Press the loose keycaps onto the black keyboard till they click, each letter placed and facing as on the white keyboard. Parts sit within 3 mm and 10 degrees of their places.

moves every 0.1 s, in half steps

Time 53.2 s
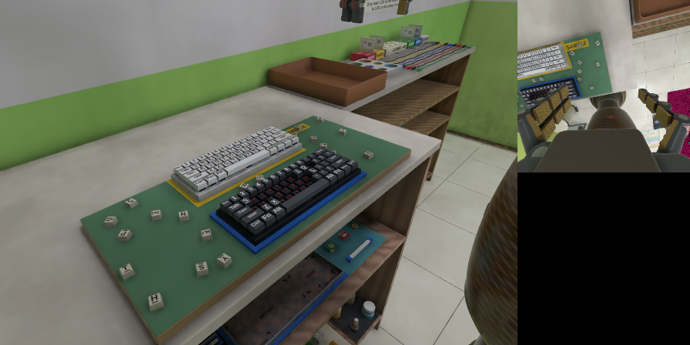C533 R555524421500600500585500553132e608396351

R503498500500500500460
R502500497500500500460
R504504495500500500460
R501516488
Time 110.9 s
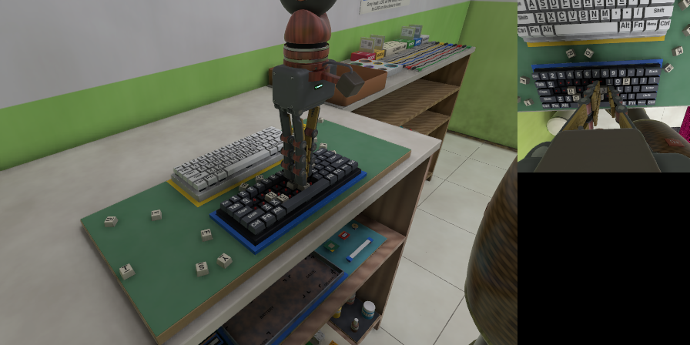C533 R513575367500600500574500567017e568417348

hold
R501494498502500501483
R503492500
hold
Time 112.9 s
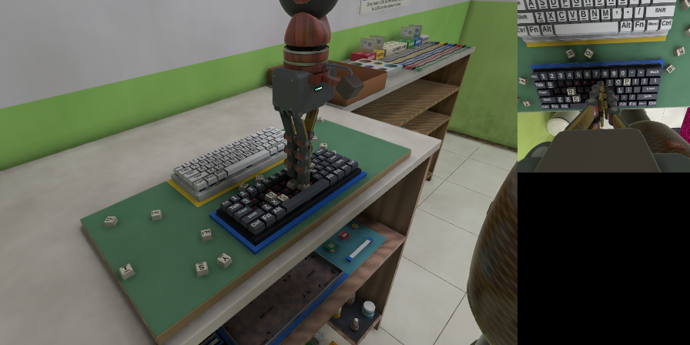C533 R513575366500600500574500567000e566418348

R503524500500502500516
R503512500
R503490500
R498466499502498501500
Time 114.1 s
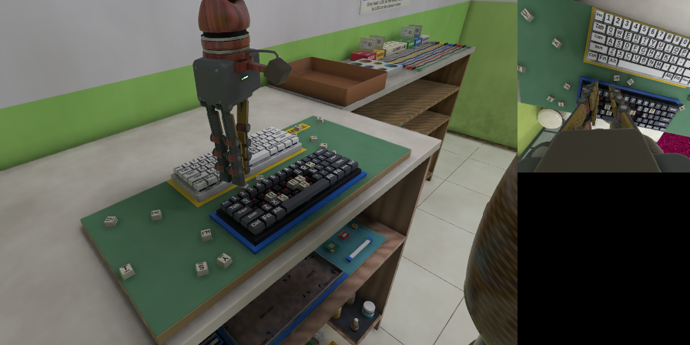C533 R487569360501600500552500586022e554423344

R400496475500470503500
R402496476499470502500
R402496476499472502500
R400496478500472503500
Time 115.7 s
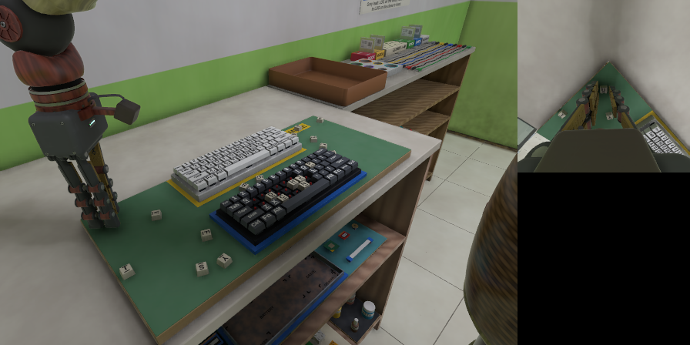C533 R434580348500600500498500600022e525457339

hold
hold
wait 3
R503496500500500500491
hold
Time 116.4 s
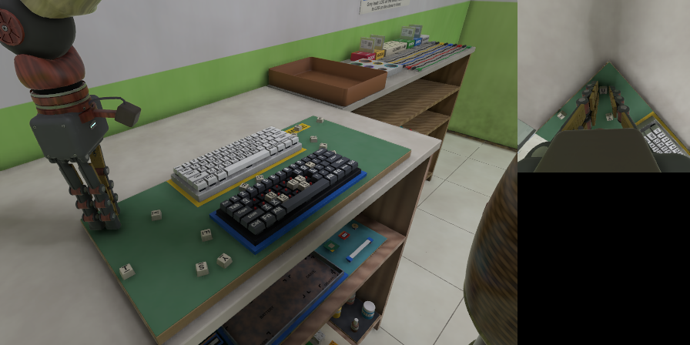C533 R434581348500600500498500600022e525457339

hold
hold
hold
hold
hold
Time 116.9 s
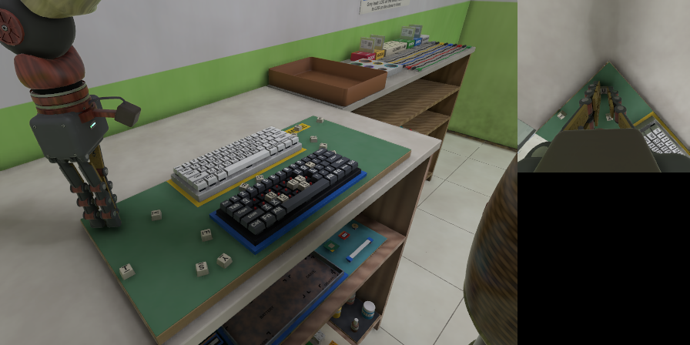C533 R434581348500600500498500600014e525457339

hold
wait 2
R508486499500502500500
R519474502500506500500
R538454510499514502500
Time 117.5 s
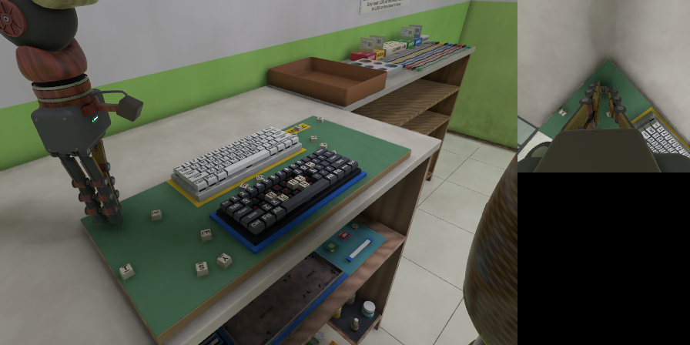C533 R436578349500600500502500600014e526455339

R562442515500522500500
R584448523500528500500
R598468524500530500500
R604486526501530498500
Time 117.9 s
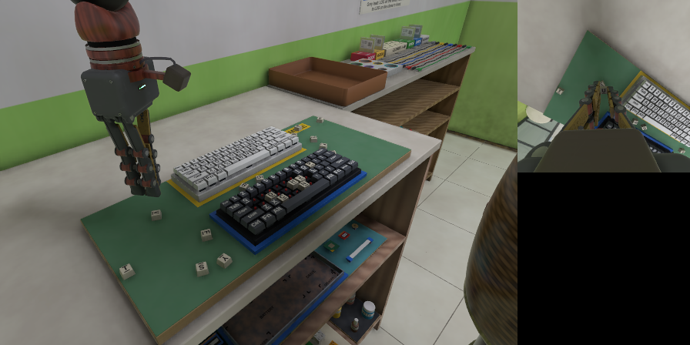C533 R452570353499600500520500598014e538438341

R603494527500530497500
R603498527500532497500
R603496527501532498500
R604496526500530500500
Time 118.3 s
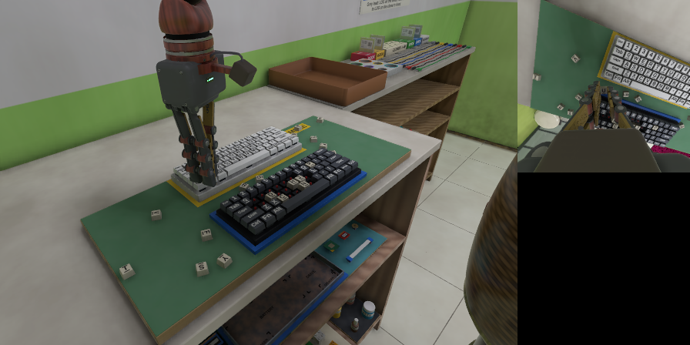C533 R474569359499600500543500590014e550427343

R604496526498530499500
R603498527500530497500
R600498528501530498500
R593498524501530498500
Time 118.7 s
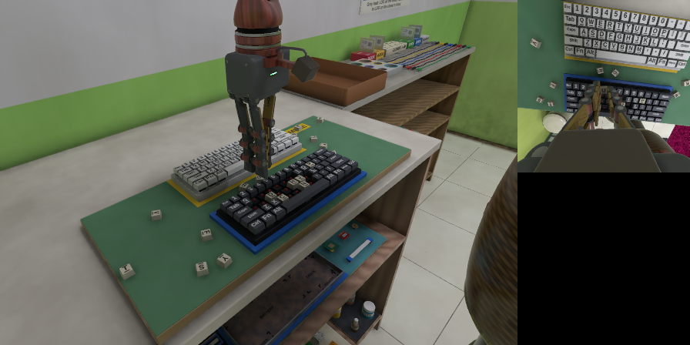C533 R496569365499600500562501578014e562419346

R582498521500528497500
R557504514500520497500
R532512507501512498500
R516514502501506498500
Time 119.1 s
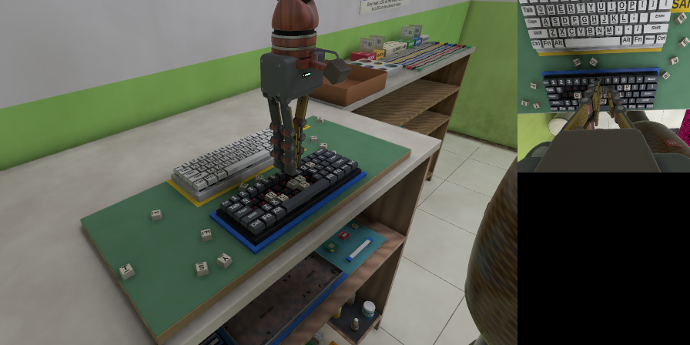C533 R509572369500600500574500567014e568416348

R506512499
R503510500
R503508500
R503504500
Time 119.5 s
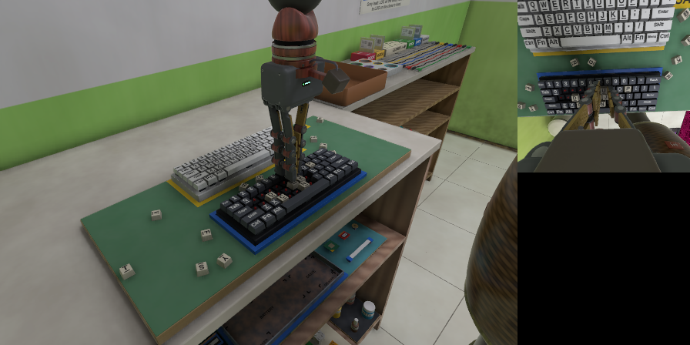C533 R509574369500600500575500567014e566418349

R503502500
hold
hold
R501498498500500500503
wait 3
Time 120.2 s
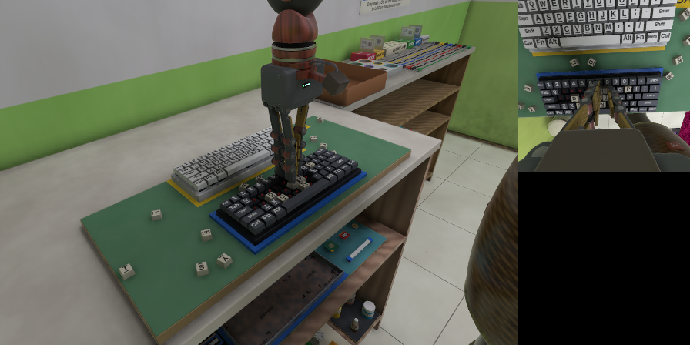C533 R509575369500600500575500567014e565418349

hold
R503498500
hold
hold
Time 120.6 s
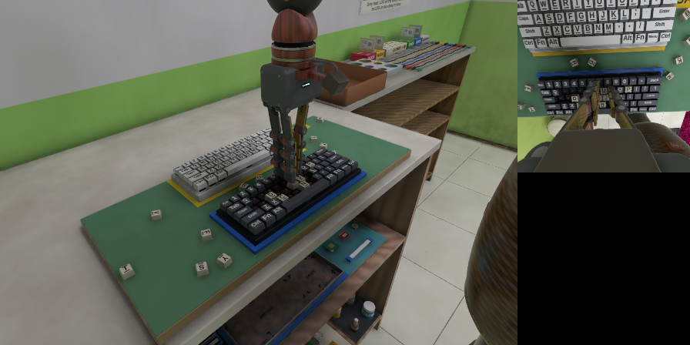C533 R509575369500600500574500567017e566418349

R504494498500500500491
R504492498500500500491
R503492500500500500483
R503496500
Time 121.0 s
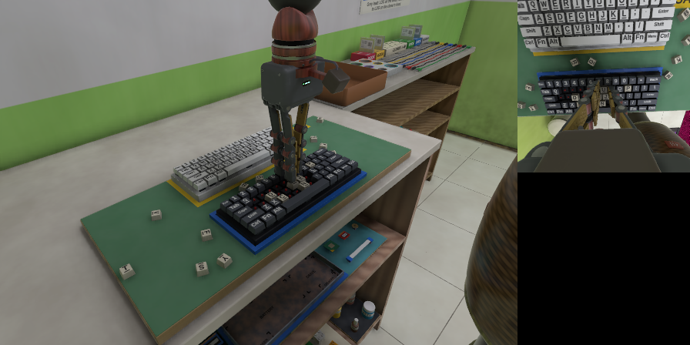C533 R509574369500600500574500567015e566418349

hold
hold
hold
hold
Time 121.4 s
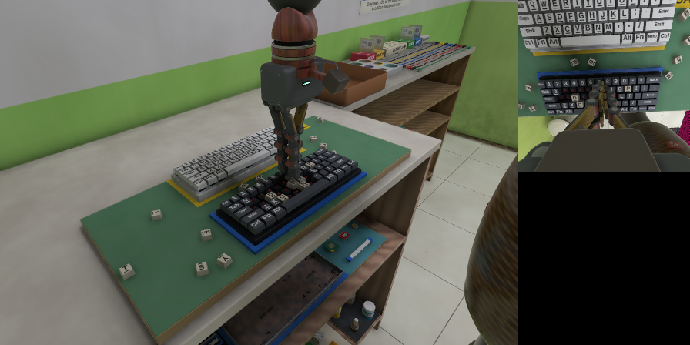C533 R509574369500600500574500567000e566418349

hold
hold
R503508500
R503518500
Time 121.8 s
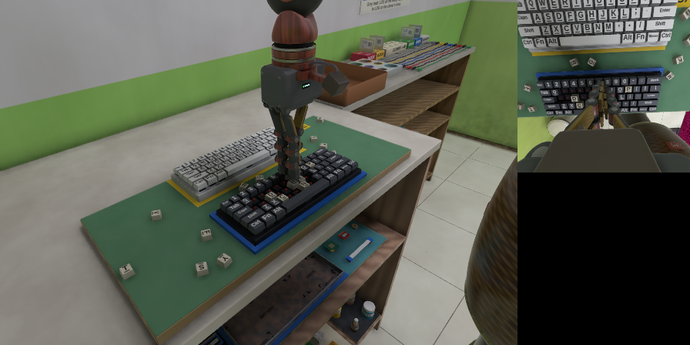C533 R509575369500600500574500567000e565418349

R503522500
R503530500
R503532500
hold
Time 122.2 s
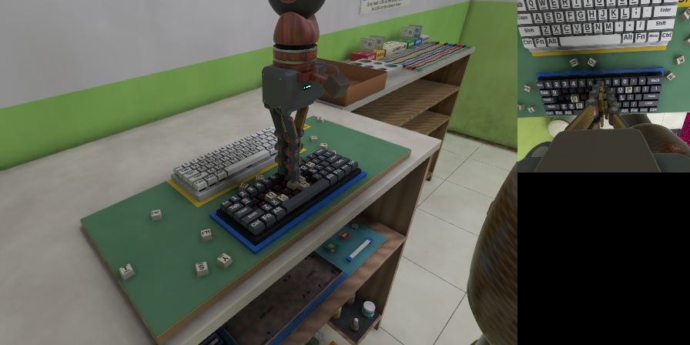C533 R510575369499600500574500567000e564419350

hold
R503524500500500500516
R503512500
R504490501500498497500
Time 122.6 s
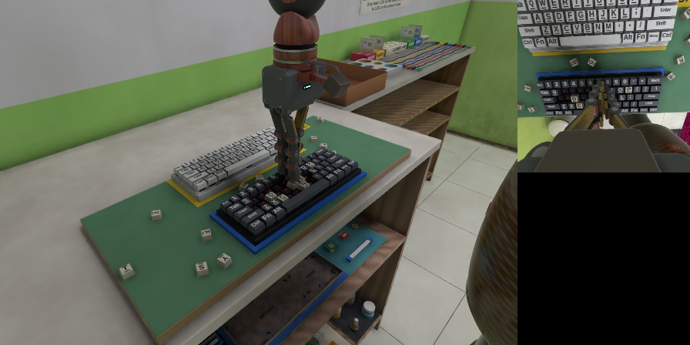C533 R509575369500600500574500567002e565419349

R507466508501494498500
R514460524500484500500
R525468543499474502500
R533484569500464500500
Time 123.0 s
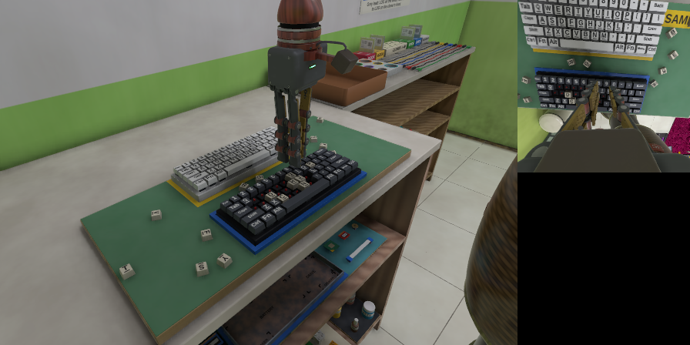C533 R512570374500600500566500575022e570415351

R535492588502456501500
R538498598500454500500
R539498599501454498500
R539496599503452500500
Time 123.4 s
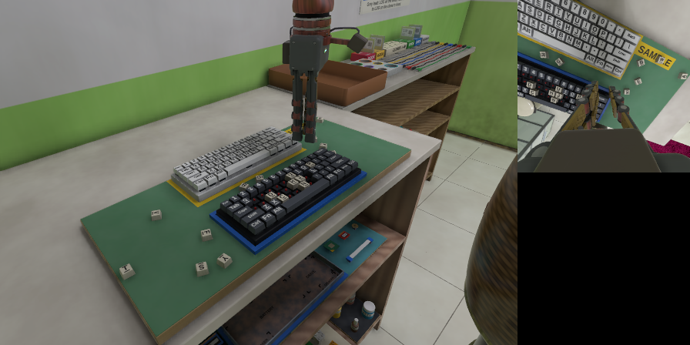C533 R520569398500600499533501594022e574416361

R539498596503454500500
R536504584503458500500
R528514568503462500500
R518530542503474500500
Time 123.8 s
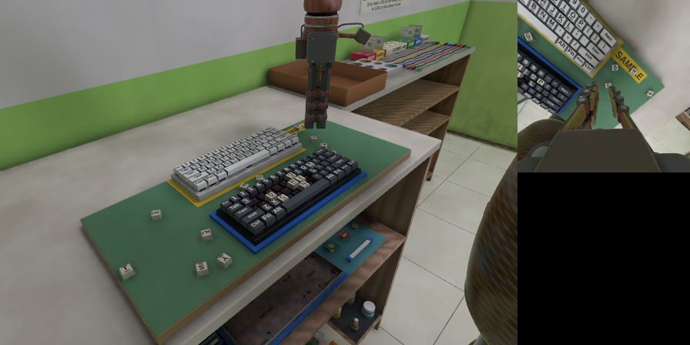C533 R527572415500600499503501600022e576419371

R510540520503486500500
R505536507
R502524501500498500500
R501512498
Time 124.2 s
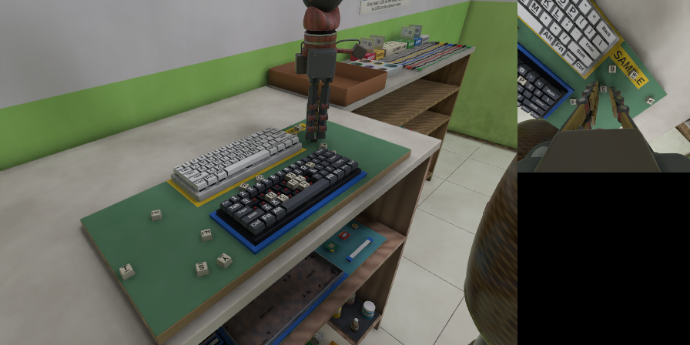C533 R527579416500600499499501600022e573424375

R503508500502500501500
R503504500
R503504500
hold
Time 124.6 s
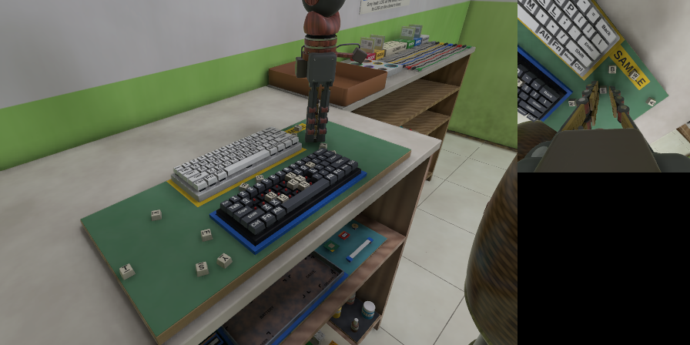C533 R527581416500600500499500600022e573425376

hold
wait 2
R502496497500500500491
hold
hold
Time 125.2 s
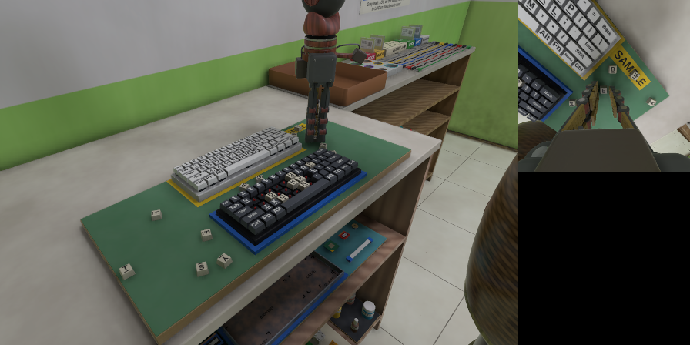C533 R527581416500600500499500600022e572425376

hold
hold
hold
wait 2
R503488500
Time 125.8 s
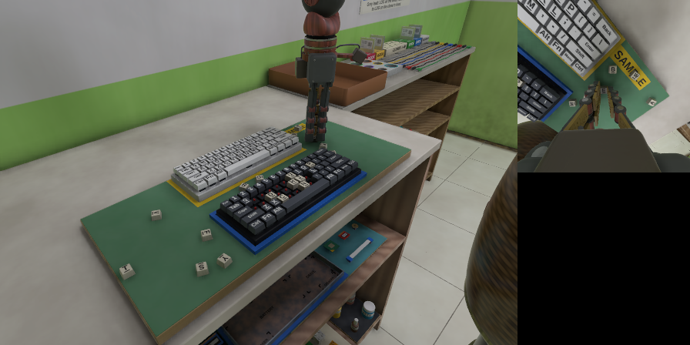C533 R527581416500600500499500600014e572425376

R501476498
R497456490500506500500
R492444478500512500500
R480450457500520500500
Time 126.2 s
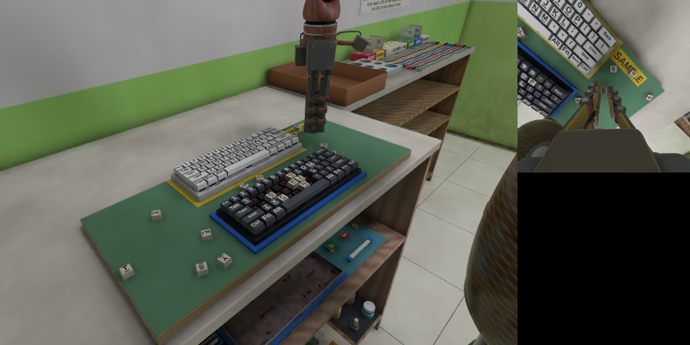C533 R526575415500600500502500600014e575420371

R471470434500528500500
R460486418500534500500
R456494410497536500500
R456498407497534500500
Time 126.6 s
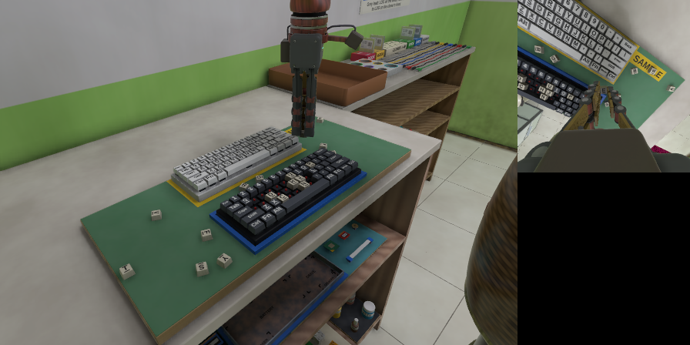C533 R519569400500600501524499597014e572417362

R453498407499534502500
R454496406499536502500
R454496406499536502500
R453496407499536502500
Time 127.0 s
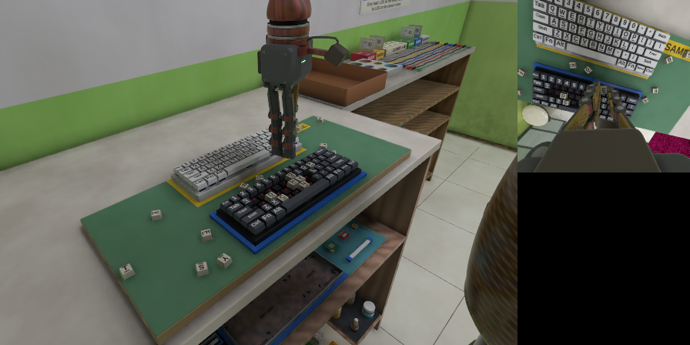C533 R507569377500600501552499586014e567417351

R455498411497536500500
R462498422497532500500
R471500437499528502500
R481504460499520502500
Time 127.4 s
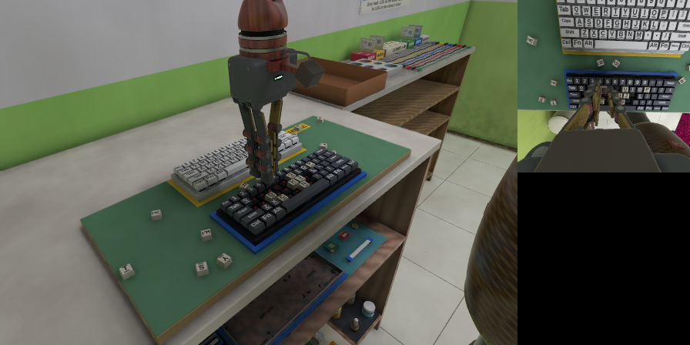C533 R498570360501600501571499570014e563418343

R492510481499510502500
R499512494
R501512498
R503510500499500502500
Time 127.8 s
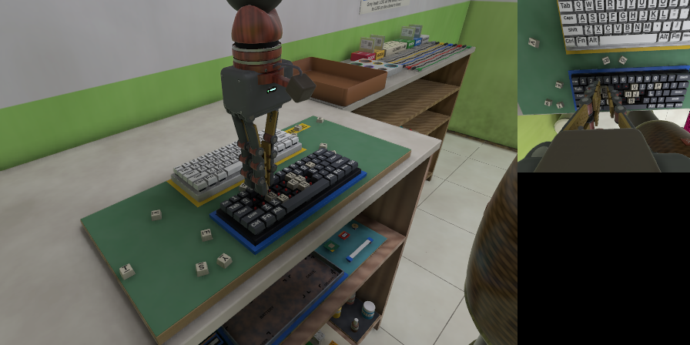C533 R496573357500600501574499567014e560420342

R504508498
R504506498
R501504498
hold
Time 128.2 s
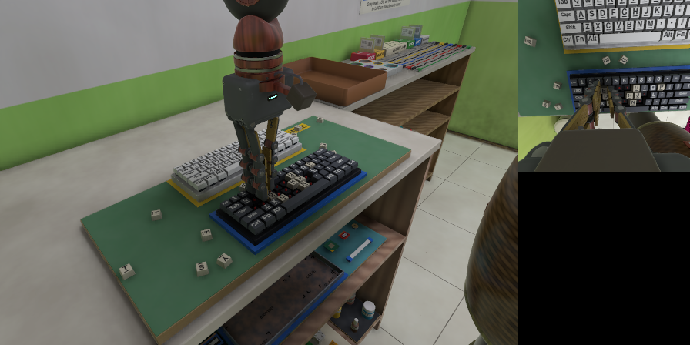C533 R496575357500600500574500567014e559421343

R503498500
hold
hold
R503498500500500500503
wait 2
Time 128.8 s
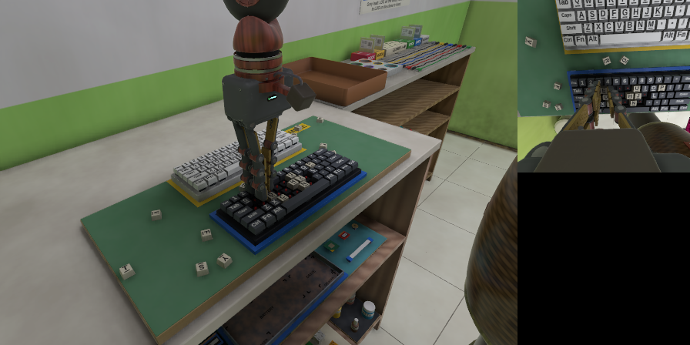C533 R496575357500600500574500567015e559421343

hold
R503498500
hold
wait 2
R503494500500500500483
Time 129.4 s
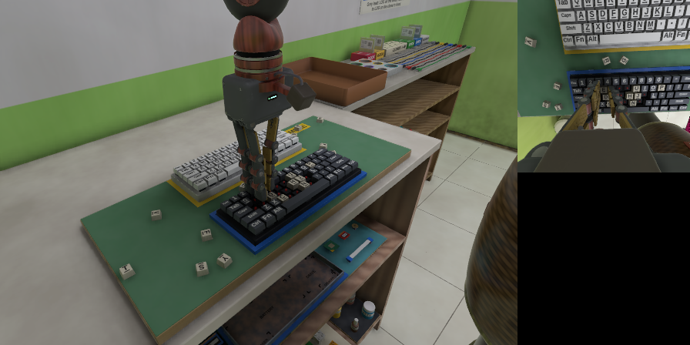C533 R497575357500600500574500567017e559421343

R503492500
hold
hold
hold
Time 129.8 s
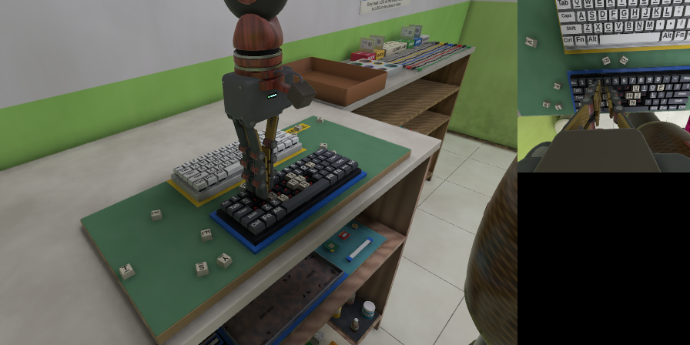C533 R497574357500600500574500567008e559421343

hold
hold
hold
hold
